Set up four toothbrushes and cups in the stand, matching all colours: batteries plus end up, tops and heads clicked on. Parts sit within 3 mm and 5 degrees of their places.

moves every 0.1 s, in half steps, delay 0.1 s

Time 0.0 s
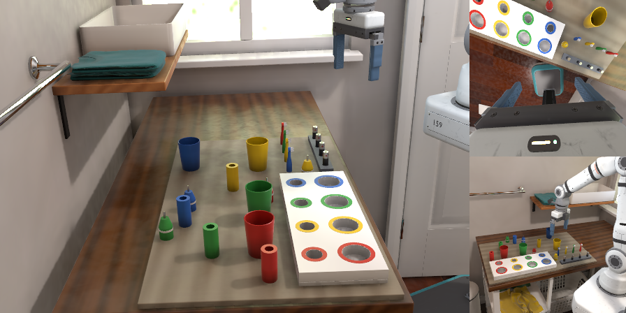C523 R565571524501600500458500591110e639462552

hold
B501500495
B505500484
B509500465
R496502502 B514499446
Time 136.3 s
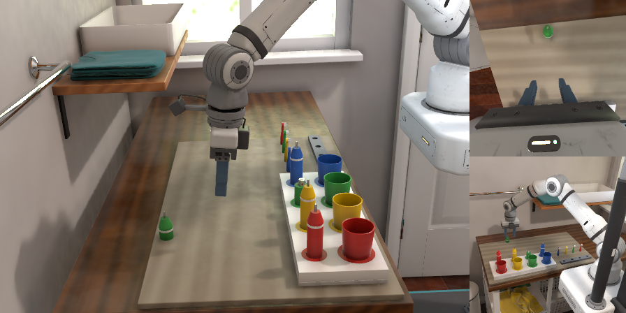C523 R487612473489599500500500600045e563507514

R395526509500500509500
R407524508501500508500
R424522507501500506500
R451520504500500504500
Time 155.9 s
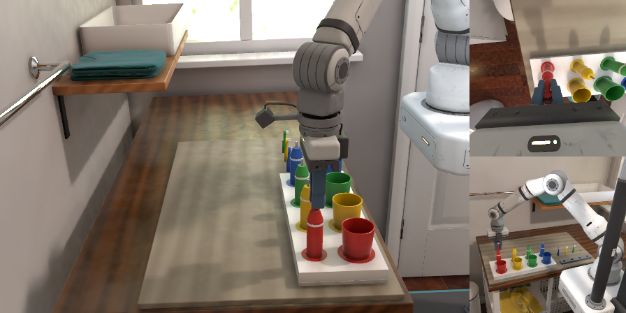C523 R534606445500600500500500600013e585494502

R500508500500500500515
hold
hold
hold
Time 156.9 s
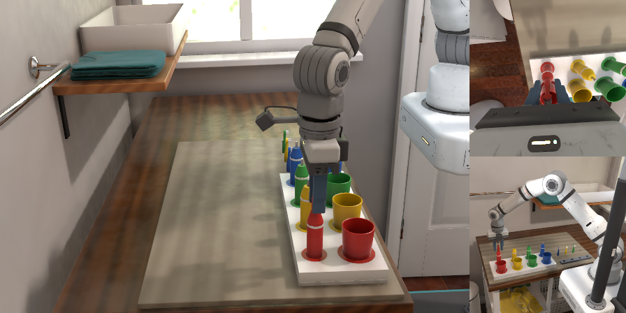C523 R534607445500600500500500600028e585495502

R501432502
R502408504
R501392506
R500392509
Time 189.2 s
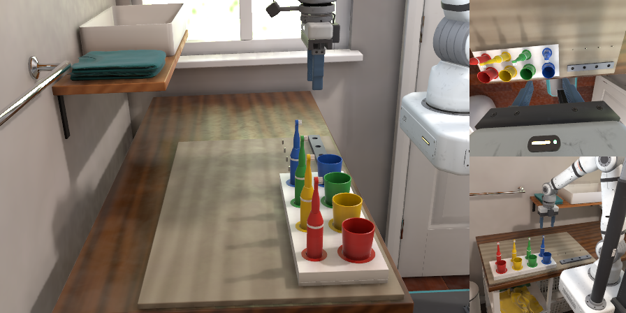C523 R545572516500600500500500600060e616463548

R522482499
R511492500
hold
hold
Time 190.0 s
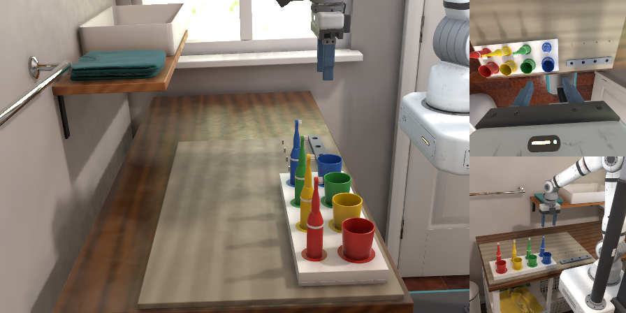C523 R547569516500600500500500600060e620463550

hold
hold
hold
hold
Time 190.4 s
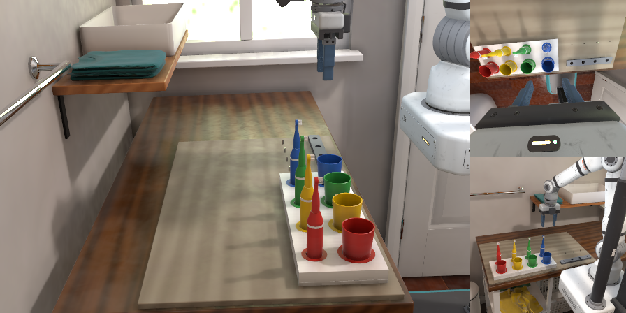C523 R547569516500600500500500600060e620463550

done
